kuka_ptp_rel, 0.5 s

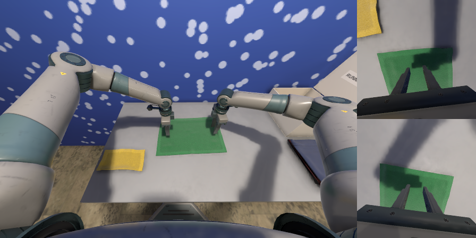R joints 77 41 -97 98 78 -76 -34, 602 -235 56, -1 0 -100, -100 -5 1, 45. L joints 95 17 -125 96 92 -57 -10, 588 69 57, 0 0 -100, 100 5 0, 43. Torso joints 748. Base. Head 0 49. Camera 136 -1 690, 66 0 -75, 0 -100 0

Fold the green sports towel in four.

R: PTP_REL {A1 -2.52, A2 -1.43, A3 -0.41, A4 -3.03, A5 -1.74, A6 2.11, A7 -1.30}
L: PTP_REL {A1 -3.13, A2 -0.57, A3 -0.48, A4 -2.61, A5 -1.92, A6 1.16, A7 -0.36}
